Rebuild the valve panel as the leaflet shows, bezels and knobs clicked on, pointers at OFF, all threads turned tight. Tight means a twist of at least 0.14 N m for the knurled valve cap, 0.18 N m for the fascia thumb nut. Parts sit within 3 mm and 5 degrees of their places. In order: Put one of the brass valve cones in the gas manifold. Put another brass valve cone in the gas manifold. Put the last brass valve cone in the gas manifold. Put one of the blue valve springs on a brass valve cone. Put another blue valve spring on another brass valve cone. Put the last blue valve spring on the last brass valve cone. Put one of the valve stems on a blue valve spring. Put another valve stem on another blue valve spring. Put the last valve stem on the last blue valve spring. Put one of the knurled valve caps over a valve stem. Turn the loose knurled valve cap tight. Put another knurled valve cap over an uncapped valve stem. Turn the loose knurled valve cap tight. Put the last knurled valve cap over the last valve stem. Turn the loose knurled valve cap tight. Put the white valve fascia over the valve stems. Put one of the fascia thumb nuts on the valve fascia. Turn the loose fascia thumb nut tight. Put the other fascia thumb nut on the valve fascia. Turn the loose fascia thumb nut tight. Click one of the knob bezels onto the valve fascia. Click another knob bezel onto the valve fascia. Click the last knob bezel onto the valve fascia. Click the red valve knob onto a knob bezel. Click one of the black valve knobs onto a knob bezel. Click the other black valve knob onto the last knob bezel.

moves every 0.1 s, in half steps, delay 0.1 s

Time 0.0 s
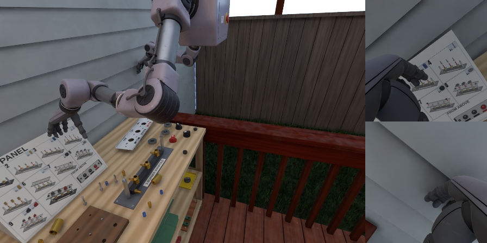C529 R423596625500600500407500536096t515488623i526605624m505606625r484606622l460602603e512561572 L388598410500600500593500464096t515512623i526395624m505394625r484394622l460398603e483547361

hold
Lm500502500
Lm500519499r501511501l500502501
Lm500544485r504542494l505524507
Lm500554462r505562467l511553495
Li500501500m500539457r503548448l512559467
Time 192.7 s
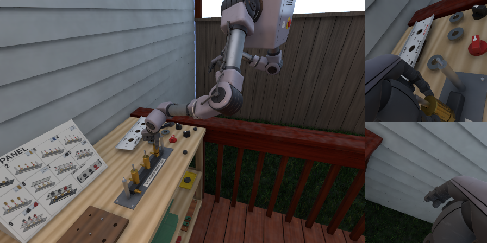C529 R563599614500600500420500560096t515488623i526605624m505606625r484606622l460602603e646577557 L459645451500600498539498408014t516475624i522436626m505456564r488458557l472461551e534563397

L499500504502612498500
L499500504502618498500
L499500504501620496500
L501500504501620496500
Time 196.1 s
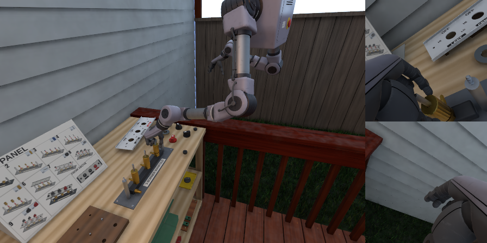C529 R563599614500600500420500560096t515488623i526605624m505606625r484606622l460602603e646577557 L460645450501600500600499501021t515479624i523429625m505457574r489460566l473463559e554576415

L504500501498380502500
L504498503496380501500
L502498502496420501500
L500498500496462499500
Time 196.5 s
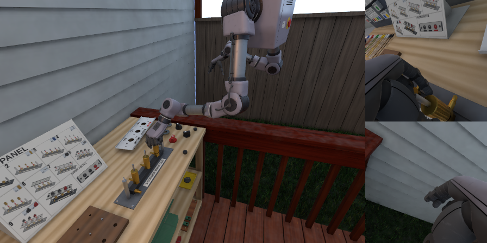C529 R563599615500600500420500560096t515488623i526605624m505606625r484606622l460602603e646577557 L460646450500600501568499573021t515479624i523429625m505457574r489460566l473463559e550582433

L503500496
hold
hold
hold
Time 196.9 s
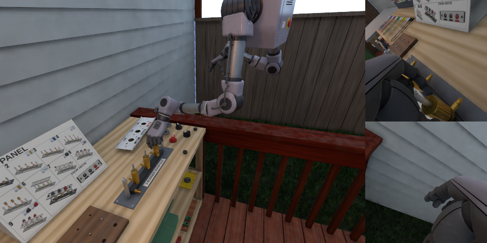C529 R563599614500600500420500560096t515488623i526605624m505606625r484606622l460602603e646577557 L461645450500600499562500579021t515479624i523429625m505457574r489460566l473463559e549582435

Lt500497500i500501500
L500500500500502500500t500495500i500503500
L500500500500504500500t500495500
L500500500500504500500t500496500i500503500
L498500500500506500500t500501500i500503500
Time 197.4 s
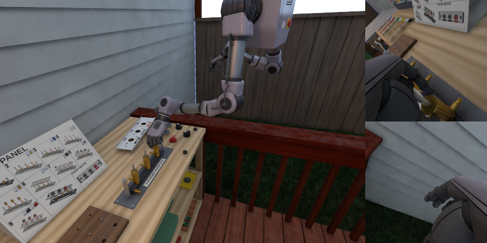C529 R563599614500600500420500560096t515488623i526605624m505606625r484606622l460602603e646577558 L461645450501600499563500577016t515475624i522432625m505457574r489460566l473463559e549582434

L498500498500510500500i500503501
L498500498500522500500i500504500
L500500500500538500500i499505500
L498500500500570500500t501496499i500503499
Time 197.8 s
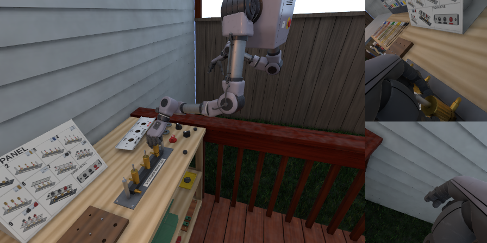C529 R563599614500600500420500560096t515488623i526605624m505606625r484606622l460602603e646577558 L460645450501600499572500570016t515477625i522434626m505457574r489460566l473463559e551581431

L498500500502598500500t501492499i500507498m500500499r500500499l500500499
L498500500502612500500t500488497i499511496m500500497r500500497l500500497
L496500499502616500500i499512496
L496500499502612500500t500488497m500500497r500500497l500500497
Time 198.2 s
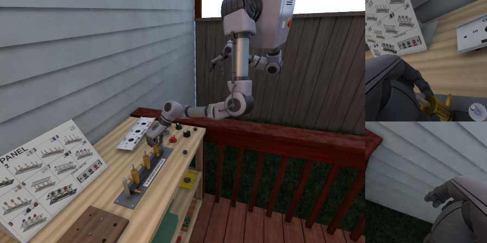C529 R563599614500600500420500560096t515488623i526605624m505606625r484606622l460602603e646577558 L460646450500600499600500510014t515475624i522435625m505456572r489460564l473463557e553575413

L496498499502606500500i499511497m500500497r500500497
L496498499502600500500m500500497l500500498
L496500499502598498500m500500497r500500497l500499498
L496500499500596498500
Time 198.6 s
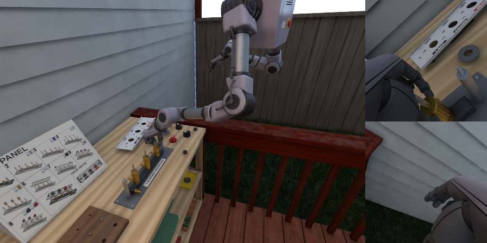C529 R563599614500600500420500560096t515488623i526605624m505606625r484606622l460602603e646577558 L459646451500600499580500440014t515475624i522436625m505456568r489460561l473463554e543566399

L496500501500596498500m500500497r500499497l500499498
L498498502500598498500
L497498504502604498500m500500497r500499498l500499498
L497498504502612498500
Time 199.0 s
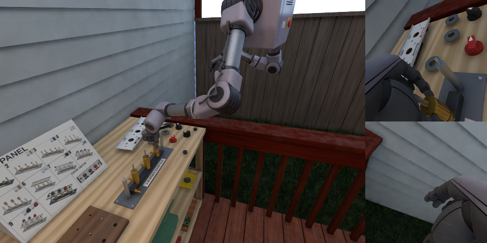C529 R563599614500600500420500560096t515488623i526605624m505606625r484606622l460602603e646577557 L459646451500600499525499403014t515474624i522436626m505456565r488459557l473461552e527562399

L497498504502616498500
L499498506500618498500t500489498m500499499r500498499l500499500
L499498506500618498500
L501498504498618498500
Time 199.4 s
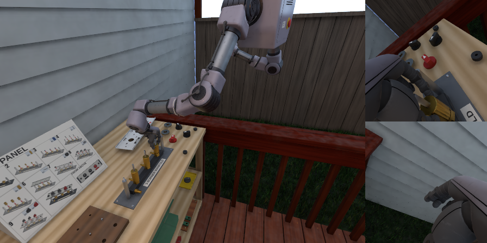C529 R563599614500600500420500560096t515488623i526605624m505606625r484606622l460602603e646577557 L460646451499600500447499415014t515475624i522436626m505456563r488457556l472460551e514567416

L501498504498620498500
L501498504498618498500
L501498506498582498500
L501498506498538498500
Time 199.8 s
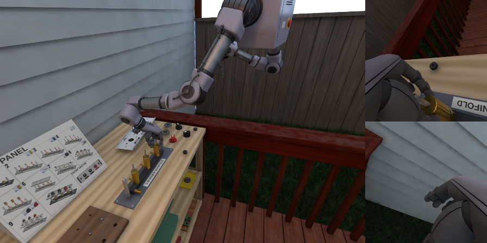C529 R563599614500600500420500560096t515488623i526605624m505606625r484606622l460602603e646577557 L460646451499600501402500479014t515474624i522435626m505455563r488457556l472460551e508570436

hold
hold
Lt499490498i499510497
L499498506500498500500t500496499i500504499
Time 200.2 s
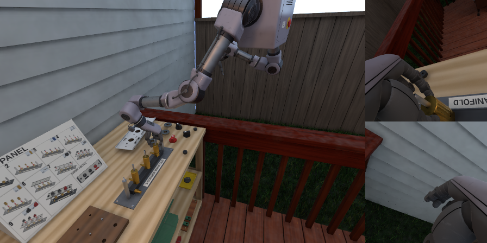C529 R563599614500600500420500560096t515488623i526605624m505606625r484606622l460602603e646577558 L460646451500600500401500487014t515475624i522435626m505455563r488457556l472460551e508570438

Lt501500500i500499500
L499498504500494500500t500501500
L499498504500482500500
L500500502500466500500t499501500i500500499
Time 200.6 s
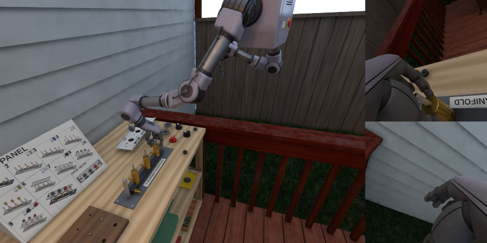C529 R563599615500600500420500560096t515488623i526605624m505606625r484606622l460602603e646577558 L460646452500600500402500481017t515476625i522433626m505455563r488457556l472460551e508570436

L498500500500436500500t500502500i500498500
L496500497500406500500t500505500i500494500m500501502r500501502l500501502
L497500495500388500500t500503500i500495500m500501506r500502506l500501504
L497500495500384500500t500501500m500502507r500503506l501502505
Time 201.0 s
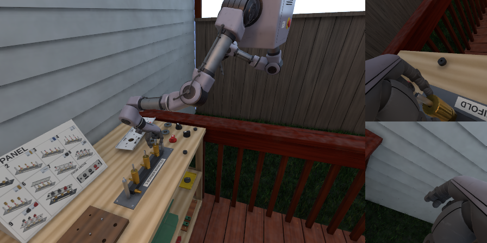C529 R563599614500600500420500560096t515488623i526605624m505606625r484606622l460602603e646577558 L459646452499600499428499430022t515480625i523429626m505456565r488458558l473461553e512568421

L498500498502384500500t500499500m500500506r500502506l500501505
L498500498504384501500m500500505r500501505l500501504
L499500496502384500500m500499504
L501500496502386502500
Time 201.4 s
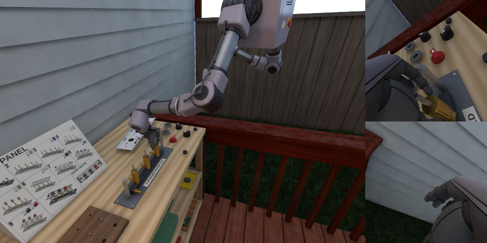C529 R563599614500600500420500560096t515488623i526605624m505606625r484606622l460602603e646577558 L459646451501600498502498400022t515479625i523428625m505457573r489460565l473462559e524562401

L500500498502394502500
L502500498502400502500
L500500498501402504500
L502498500501404504500
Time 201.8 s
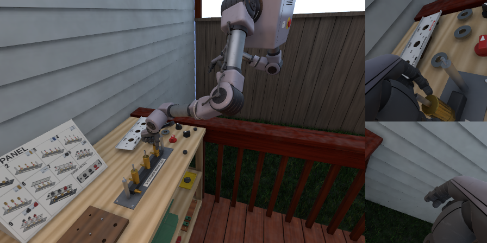C529 R563599614500600500420500560096t515488623i526605624m505606625r484606622l460602603e646577558 L459646450501600500568499426022t515479625i523428625m505456574r489460566l473462559e540565398

L504500499500404502500
L502500498498400502500
L502502498498392502500
L502500500497388504500
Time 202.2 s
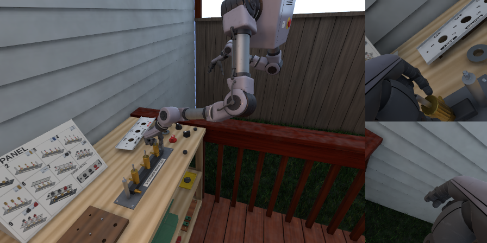C529 R563599614500600500420500560096t515488623i526605624m505606625r484606622l460602603e646577557 L460646450501600501599499488022t515479625i523428625m505456574r489460566l473462559e552573409

L502500500497386504500
L504500501498384502500
L504500501498382500500
L504498503498382500500
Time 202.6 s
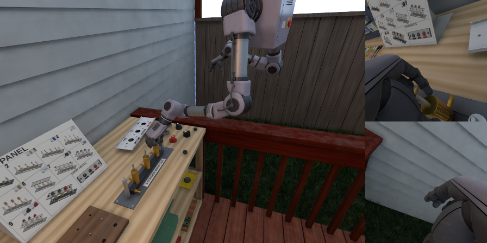C529 R563599614500600500420500560096t515488623i526605624m505606625r484606622l460602603e646577557 L460646450500600501578499563022t515479625i523428625m505456574r489460566l473462559e552581429

L501498504496394499500
L502498502496434499500
L502498500496474499500
hold
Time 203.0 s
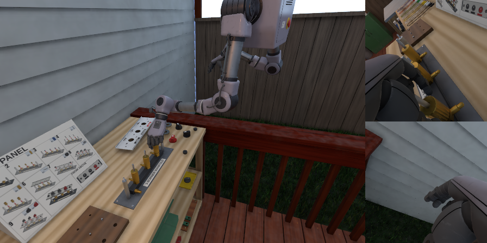C529 R563599614500600500420500560096t515488623i526605624m505606625r484606622l460602603e646577557 L460645450499600500539500592022t515479625i523428625m505456574r489460566l473462559e544582440

hold
Lt500497500i500501500
L500500500500502500500t500495500i500504500
Lt500495500
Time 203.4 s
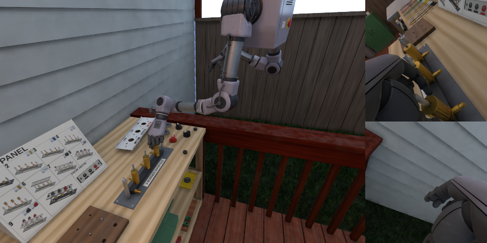C529 R563599614500600500420500560096t515488623i526605624m505606625r484606622l460602603e646577557 L461645450500600500539500592018t515476625i523429625m505456574r489460566l473462559e544583440

L500500500500504500500t500495500i500504500
L500500500500506500500t499500500i500504500
L500500498500512500500t500501500i500504500
L498500498500522500500t501493498i500505498
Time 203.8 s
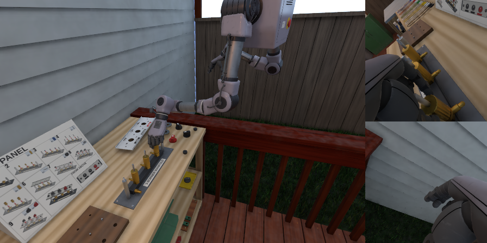C529 R563599614500600500420500560096t515488623i526605624m505606625r484606622l460602603e646577558 L461646450500600500542500591015t515475625i522433626m505456574r489460566l473462559e545583440

L498500500500538500500t502480495i499515495m500500497r500500498l500500498
L498500500500568498500t503469489i498525490r500500497
L496500497500594498500t504468488i498527489m500500497r500500497l500500497
L496500497502608500500i498528488m500500497r500500497
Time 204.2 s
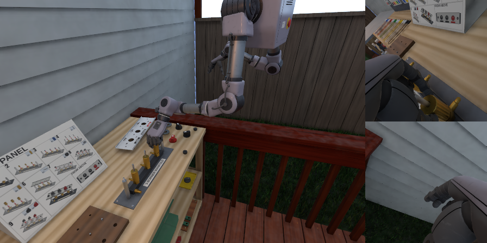C529 R563599615500600500420500560096t515488623i526605624m505606625r484606622l460602603e646577558 L460646450501600500577500564011t513472624i522435625m505456571r489460563l473462557e551581430

L496500497502614500500m500500497r500500497l500500498
L496500499502614500500m500500497r500500497l500500498
L494500501502614500500t507469488m500500497r500499497l500500498
L494500501502608500500
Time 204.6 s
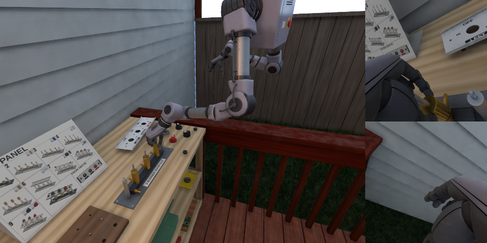C529 R563599614500600500420500560096t515488623i526605624m505606625r484606622l460602603e646577558 L460646450501600499600499499011t512472624i522435625m505456567r489460560l473462554e554576416

L494500501502602500500m500500497r500499498l500499498
L495500503502598500500
L495500503502598498500
L495500503502594498500m500499498r500499499l500499499
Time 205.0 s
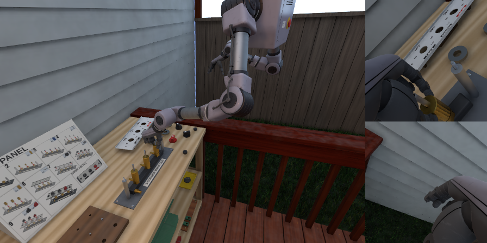C529 R563599614500600500420500560096t515488623i526605624m505606625r484606622l460602603e646577558 L459646450500600499569499428011t513472624i522435625m505456564r488459557l473461552e542566399

L495500503502598498500
L497500506502600498500
L497500508502606498500
L499500508502606498500
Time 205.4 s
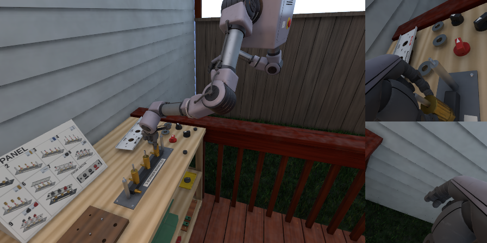C529 R563599614500600500420500560096t515488623i526605624m505606625r484606622l460602603e646577557 L459646451499600499507499400012t514472624i522435625m505455563r488458556l472461551e525562400

L499498508503596496500
L499498508501580496500
L501500508500562498500
L501500506500548498500
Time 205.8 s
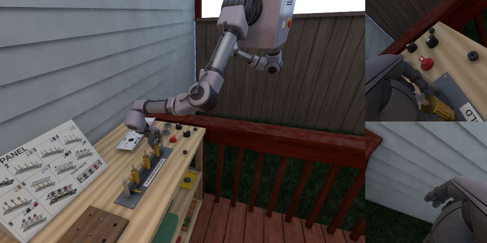C529 R563599614500600500420500560096t515488623i526605624m505606625r484606622l460602603e646577557 L459646451500600500451500413012t514472624i522435625m505455563r488458556l472461551e515566413

L501498506500540498500
L501500506500540498500
L501500506500538498500
L501500506500538498500t508468487r500499499l500499499
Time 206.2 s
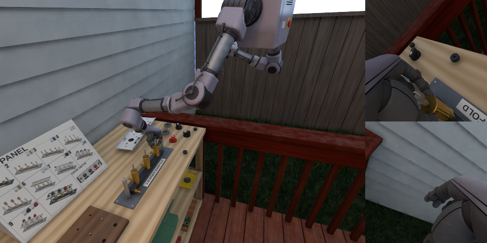C529 R563599614500600500420500560096t515488623i526605624m505606625r484606622l460602603e646577557 L460646451500600500429500429012t514472624i522435625m505455563r488458556l472461551e512567421

L501500506500538498500
L501500506500538500500
L503500506500540500500
L503500505500540498500t505469488
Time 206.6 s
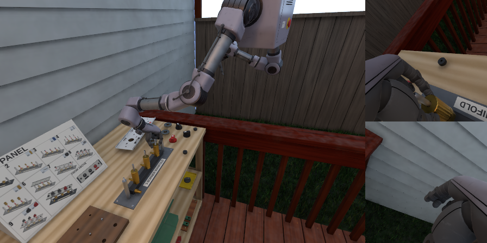C529 R563599614500600500420500560096t515488623i526605624m505606625r484606622l460602603e646577557 L459646452500600500415500448012t516472624i522435625m505455563r488457555l472460551e509568427

L503500505500538498500
L503500505498538498500
L503500505498538500500
L503500505500536500500
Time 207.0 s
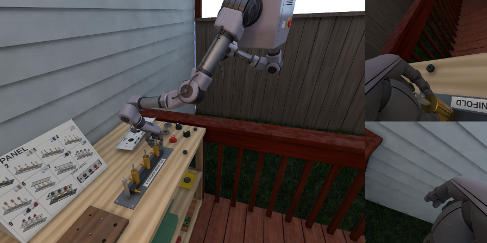C529 R563599614500600500420500560096t515488623i526605624m505606625r484606622l460602603e646577557 L460646452500600500403500476012t516472624i522435625m505455563r488457555l472460550e508570436

L503500505500524498500
hold
hold
hold
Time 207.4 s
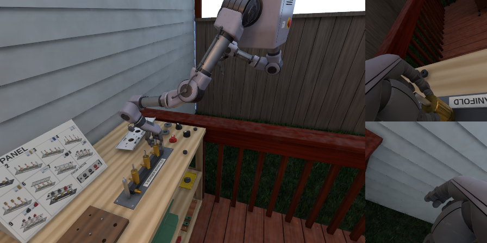C529 R563599614500600500420500560096t515488623i526605624m505606625r484606622l460602603e646577558 L460646452500600500401500486012t516472624i522435625m505455563r488457555l472460550e508570438

Lt502483495i499514495
L502500502500498500500t500499500i500501500
Lt500501500i500499500
hold
Lt500500499i500499500
L502500502
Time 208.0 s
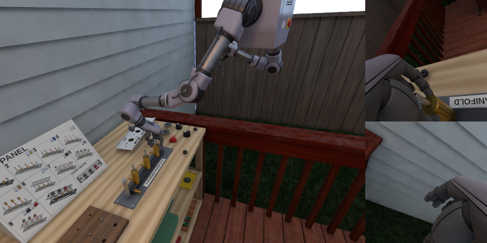C529 R563599614500600500420500560096t515488623i526605624m505606625r484606622l460602603e646577558 L460646452500600500401500486016t516475625i522433625m505455563r488457555l472460550e508570438

L502500502500498500500t500504500i500495500m500500501
L500500500500496500500t500505500m500501505r500502505l500501504
L500500500500484500500t499505500m500502507r500501505
L498500500500468500500t499501500i500499500m500501507r500501505l500501504
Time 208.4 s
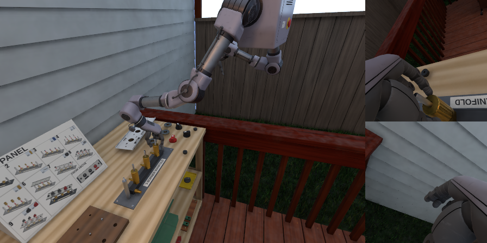C529 R563599614500600500420500560096t515488623i526605624m505606625r484606622l460602603e646577558 L460646452500600500402500481023t516480624i523428625m505457567r488458559l472461554e508570437

L498500500500436500500m500500506r500501505l500501504
L496500497500410500500r500501505l500501504
L497500495500394500500t500499500m500500503r500501504l500501504
L496500497500392500500
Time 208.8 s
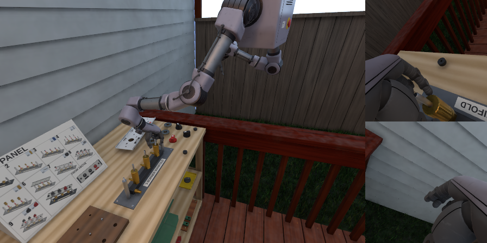C529 R563599614500600500420500560096t515488623i526605624m505606625r484606622l460602603e646577558 L459646452500600499427499432022t515479624i523428625m505457573r489459565l473462559e511568423

L498500498502388500500
L498500498502390500500
L499500496502390502500
L500498498502398502500
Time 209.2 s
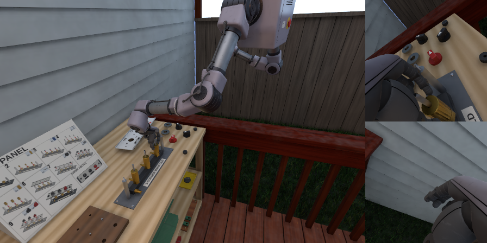C529 R563599614500600500420500560096t515488623i526605624m505606625r484606622l460602603e646577558 L459646451501600498496499400022t515479624i523428625m505457574r489460566l473462560e523563403

L502498498504434503500
L500498500
hold
hold
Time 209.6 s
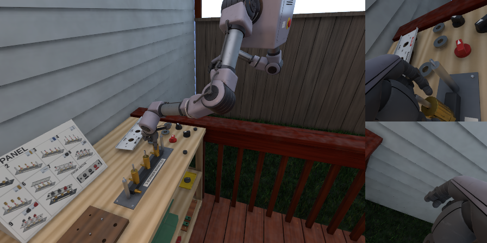C529 R563599614500600500420500560096t515488623i526605624m505606625r484606622l460602603e646577558 L459646451500600500525500403022t515479624i523428625m505457574r489460566l473462560e529562398

Lt500498500i500501500
L500502500498502500500t500495500i500504500
hold
L500500500500502500500t500501500i500504500
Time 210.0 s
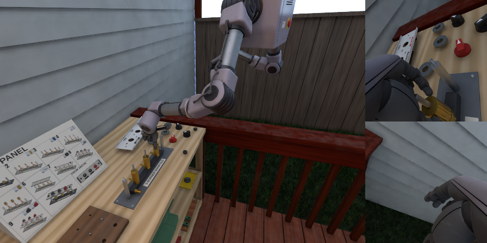C529 R563599614500600500420500560096t515488623i526605624m505606625r484606622l460602603e646577557 L459646451500600499524499403018t515477625i522431625m505457574r489460566l473462560e528562398

Lt500501500i500504500
L500500500500502500500i500504500
L500500502500504500500i500504500
L500500502500506500500i500504500
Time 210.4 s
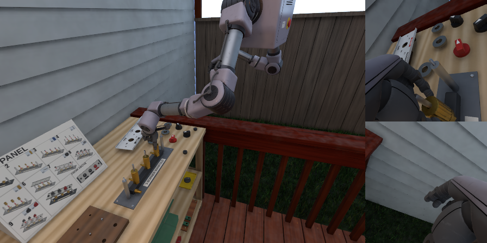C529 R563599614500600500420500560096t515488623i526605624m505606625r484606622l460602603e646577557 L459646451500600500523500403017t515478625i522435625m505457574r489460566l473462560e528562398

L500500500500508500500t501493499i500504499
L500500500500512500500t502481495i499515494m500500497r500500498l500500498
L500500500500522500500t502470491i498524489r500500497
L500500500500532500500t503469489i498527487m500500497r500500497l500500497
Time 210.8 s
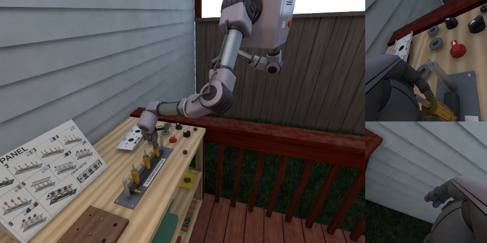C529 R563599614500600500420500560096t515488623i526605624m505606625r484606622l460602603e646577557 L459646451500600500513500401013t514475624i522437625m505457572r489460564l473462558e526562399

L500498502500538500500t504469489i498528487m500500497r500500497
L500498502500540500500m500500497r500500497l500500498
L498500502500538500500m500500497r500500497l500500498
L498500502500540500500t506470489m500500497r500500497l500500498
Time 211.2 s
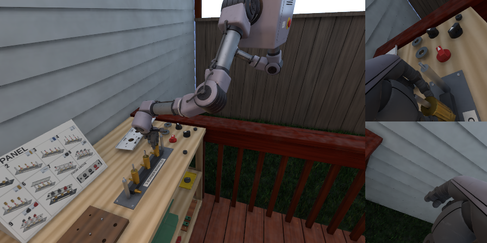C529 R563599614500600500420500560096t515488623i526605624m505606625r484606622l460602603e646577557 L459646451500600500487500401012t513474624i522437625m505457568r489460560l473462555e522563404

L498498502500540500500
L498498502500540500500m500500497r500499497l500499498
L500500502498540500500
L499500504498540500500
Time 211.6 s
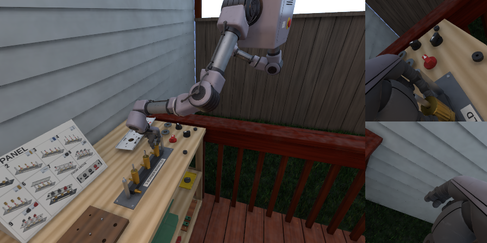C529 R563599614500600500420500560096t515488623i526605624m505606625r484606622l460602603e646577557 L460646452500600500460500409012t513474624i522437625m505457565r488459557l473461553e517565410

L499500504500540500500t507471489m500499498r500499499l500499498
L500500502500540500500
L500500502500540500500
L500500502498540500500
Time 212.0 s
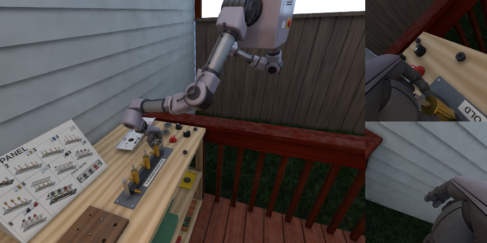C529 R563599614500600500420500560096t515488623i526605624m505606625r484606622l460602603e646577557 L460646452500600500436500424013t515474624i522437625m505456563r488458556l472460551e513567418

L500500502498540500500
L500500502498536500500
L500500502500524500500
hold
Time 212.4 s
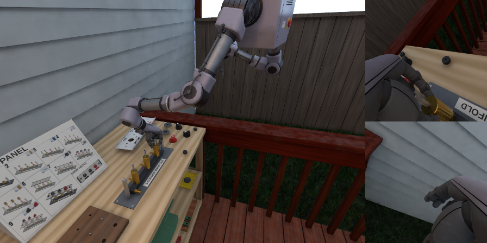C529 R563599614500600500420500560096t515488623i526605624m505606625r484606622l460602603e646577557 L460646452500600500419500441013t515474624i522437625m505456563r488458556l472460551e510568425

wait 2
Lt502485496i499515494
L500500500500498500500t500499500i500501500
Lt500501500i500499500
hold
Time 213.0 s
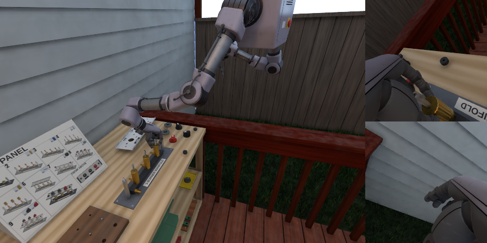C529 R563599614500600500420500560096t515488623i526605624m505606625r484606622l460602603e646577558 L460646452500600500419500441015t515476624i522436625m505456563r488458556l472460551e510568425

Lt500500499i500500499
L500500500498498500500t500501500i500499500
Lt500504500i500495500m500500501
L500500500500496500500i500494500m500501505r500501505l500501504
